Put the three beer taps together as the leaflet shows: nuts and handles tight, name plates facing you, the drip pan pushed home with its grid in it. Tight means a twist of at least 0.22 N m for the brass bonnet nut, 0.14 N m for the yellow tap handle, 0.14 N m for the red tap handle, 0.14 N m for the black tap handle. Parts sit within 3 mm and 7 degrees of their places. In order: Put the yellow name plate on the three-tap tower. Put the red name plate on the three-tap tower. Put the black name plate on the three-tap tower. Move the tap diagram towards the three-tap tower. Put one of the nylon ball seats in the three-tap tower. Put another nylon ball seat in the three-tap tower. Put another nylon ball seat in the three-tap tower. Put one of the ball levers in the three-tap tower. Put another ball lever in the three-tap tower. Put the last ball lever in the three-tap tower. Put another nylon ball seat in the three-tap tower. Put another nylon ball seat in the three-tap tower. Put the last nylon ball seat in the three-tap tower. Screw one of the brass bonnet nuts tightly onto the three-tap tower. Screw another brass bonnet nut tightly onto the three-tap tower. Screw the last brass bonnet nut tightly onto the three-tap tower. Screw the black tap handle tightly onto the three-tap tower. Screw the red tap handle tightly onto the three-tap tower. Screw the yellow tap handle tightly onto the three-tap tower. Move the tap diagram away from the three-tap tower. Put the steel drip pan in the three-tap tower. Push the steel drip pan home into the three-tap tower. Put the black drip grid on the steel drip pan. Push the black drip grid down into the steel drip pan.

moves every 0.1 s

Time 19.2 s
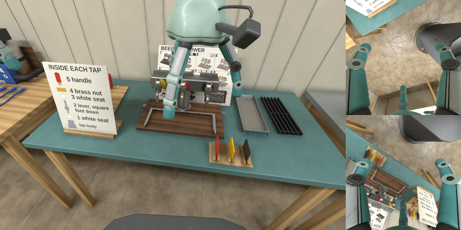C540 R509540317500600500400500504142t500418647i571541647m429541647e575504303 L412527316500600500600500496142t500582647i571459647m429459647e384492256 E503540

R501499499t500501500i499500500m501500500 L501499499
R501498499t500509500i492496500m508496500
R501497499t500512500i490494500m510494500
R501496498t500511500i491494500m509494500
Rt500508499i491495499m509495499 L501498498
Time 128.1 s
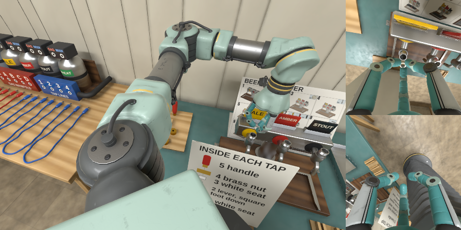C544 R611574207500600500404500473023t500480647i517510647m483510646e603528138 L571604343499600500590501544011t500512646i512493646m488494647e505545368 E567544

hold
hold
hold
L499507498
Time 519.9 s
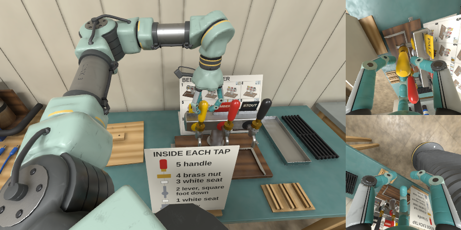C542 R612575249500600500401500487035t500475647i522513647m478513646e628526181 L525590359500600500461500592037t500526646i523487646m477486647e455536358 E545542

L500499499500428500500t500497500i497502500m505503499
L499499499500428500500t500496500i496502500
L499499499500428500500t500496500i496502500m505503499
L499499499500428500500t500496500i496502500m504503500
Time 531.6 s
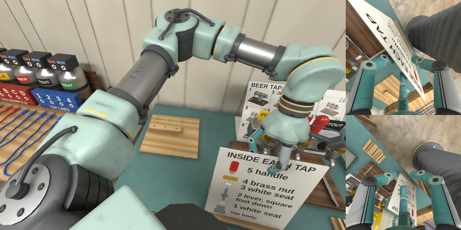C542 R611575249500600500401500487035t500475647i522513647m478513646e628525181 L563595310495598480478479405040t500528646i524486646m476486646e501529349 E545542

Lt500496500i496502500m504502500
Lt500496500i496502500m503502500
Lt500496500i496502500m503502500
Lt500496500i496502500m503502500
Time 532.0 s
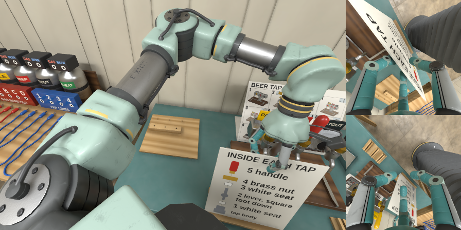C542 R611575249500600500401500487035t500475647i522513647m478513646e628525181 L563595310495598479478479405030t500523646i520488646m480488646e501529349 E545542

Lt500496500i496502500m504502500
Lt500496500i496502500
Lt500496500i496502500m504502500
Lt500496500i496502500m504502500
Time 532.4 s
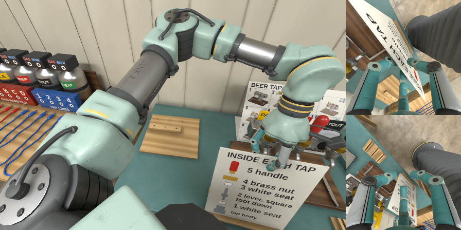C542 R611575249500600500401500487035t500475647i522513647m478513646e628525181 L563595310495598479478479405020t500518646i515491646m484490646e501529349 E545542

Lt500496500i496503500m504502500
Lt500496500i496503500m504502500
Lt500496500i496503500m504503500
Lt500496500i500501500m504503500
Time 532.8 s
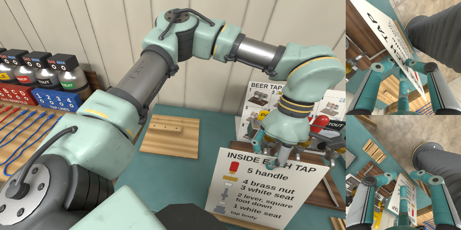C542 R611575249500600500401500487035t500475647i522513647m478513646e627525181 L563595310495598479478479405010t500513646i511493647m488493647e501529349 E545542

Lt500496500i501500500m504503500
Lt500496500m504503500
Lt500501500m505503500
Lm505504499
Lt500499500i499501500
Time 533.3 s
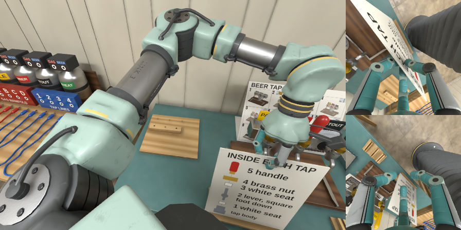C542 R611575249500600500401500487035t500475647i522513647m478513646e628525181 L562595310495598479478479405008t500512647i513493647m492494648e501529349 E545542

Lt500486493i485509491m515510489
Lt500475486i472516479m527516477
Lt500469478i466520469m534521465
Li470519472m531521467
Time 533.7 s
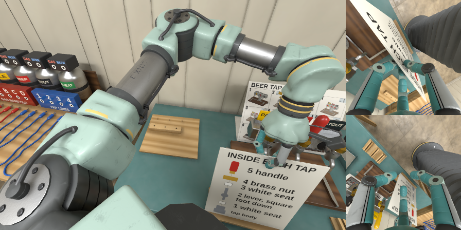C542 R611575249500600500401500487035t500475647i522513647m478513646e627526181 L562596310495598479478479405000t500508646i506495644m496495645e501529349 E545542

Li470519471
hold
Lm530522468
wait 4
L498497500
hold
hold
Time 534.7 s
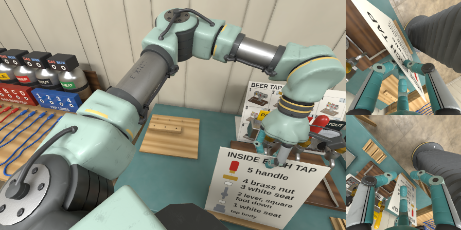C542 R611575249500600500401500487035t500475647i522513647m478513646e627525181 L562595310495598480478479405000t500508646i506495644m496495645e501529349 E545542

L497496493503500499500m531521467
L495495485506500498500
L494492478508500498500e509484490
L493489477508500498500
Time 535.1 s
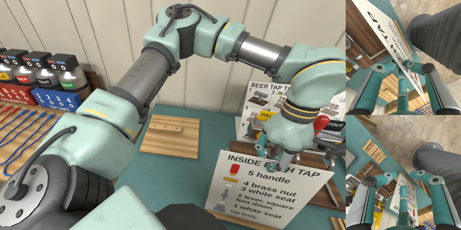C542 R611575249500600500401500487035t500475647i522513647m478513646e628525181 L562594307497599484478484404000t500508646i506495644m496495645e502527348 E545542

L494482482506500499500
L496474489504500499500
L497470495
L498471499
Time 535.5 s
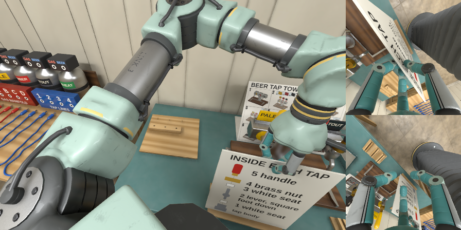C542 R611575249500600500401500487035t500475647i522513647m478513646e627525181 L561587302498599490478490403000t500508646i506495644m496495645e502520345 E545542

L498479500
hold
hold
hold
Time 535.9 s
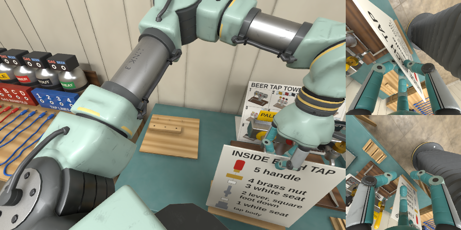C542 R611575249500600500401500487035t500475647i522513647m478513646e628525181 L561583302498599490478490403000t500508646i506495644m496495645e502517344 E545542

hold
hold
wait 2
L498499500
hold
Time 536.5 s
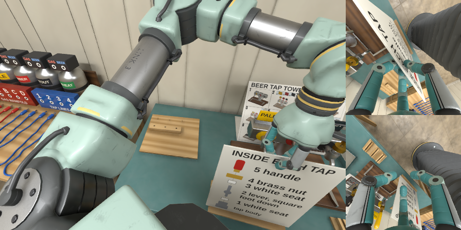C542 R611575249500600500401500487035t500475647i522513647m478513646e627525181 L561583302498599490478490403000t500508646i506495644m496495645e502517344 E545542

hold
L488497504
L477496509
L463495515
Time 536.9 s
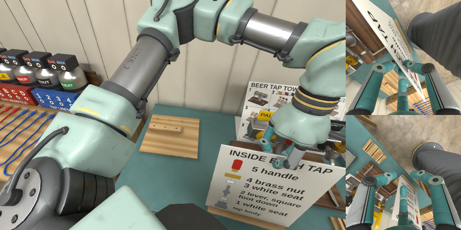C542 R611575249500600500401500487035t500475647i522513647m478513646e627525181 L558583303498599490478490403000t500508646i506495644m496495645e499517345 E545542

L452494519500499500500
L445494521
L442494523500499500500
L442495523500499500500
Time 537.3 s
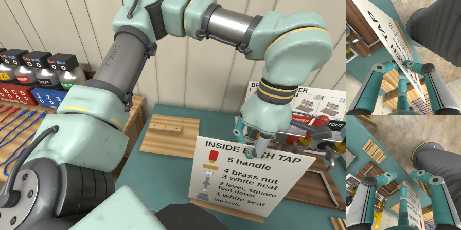C542 R611575249500600500401500487035t500475647i522513647m478513646e628525181 L545582309498599490479490403000t500508646i506495644m496495645e484517351 E545542

L442496523
L442497523500499500500
L442498522500499500500
L442500522
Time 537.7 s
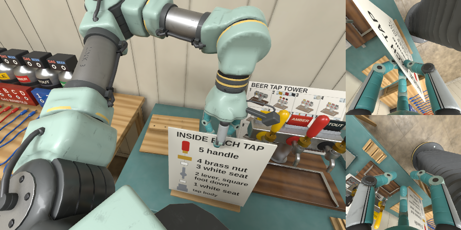C542 R612575249500600500401500487035t500475647i522513647m478513646e628526181 L525582317499599490480490403000t500508646i506495644m496495645e463520354 E545542

L445503521500499500500
L452507519
L462510514500499500500
L476513509
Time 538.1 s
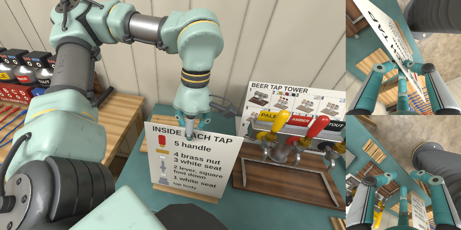C542 R612575249500600500401500487035t500475647i522513647m478513646e628526181 L511583323499599490481490402000t500508646i506495644m496495645e444525353 E545542

L488515504e488509500
L495516501e498506501
L499516500
L500514502499500500500
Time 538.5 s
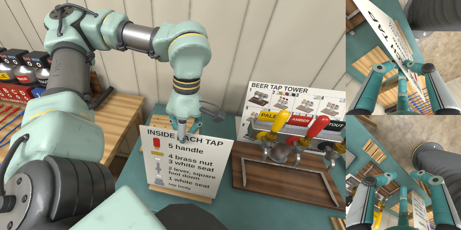C542 R612575249500600500401500487035t500475647i522513647m478513646e628525181 L507589325499599490481490402000t500508646i506495644m496495645e441528353 E545542

L500513505498500501500
L501509510496500501500
L503505514495500501500
L504503516494500501500
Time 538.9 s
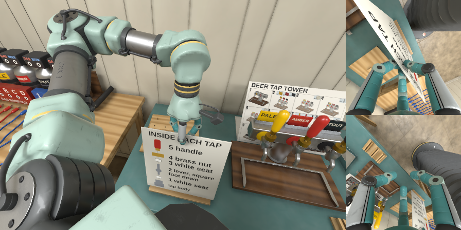C542 R612575249500600500401500487035t500475647i522513647m478513646e628526181 L507593327498599486481486403000t500508646i506495644m496495645e441531354 E545542

L504502517493500501500
L504502517493500501500
L503502518493500501500
L503502517493500501500
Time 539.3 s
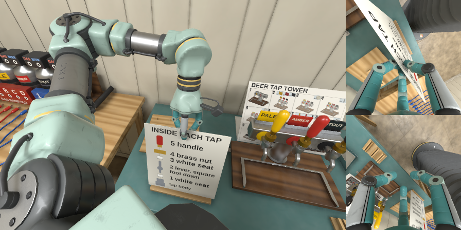C542 R612575249500600500401500487035t500475647i522513647m478513646e628525181 L509595333497598479481479404000t500508646i506495644m496495645e441533355 E545542

L503502516494500501500
L502500511496500501500
hold
hold
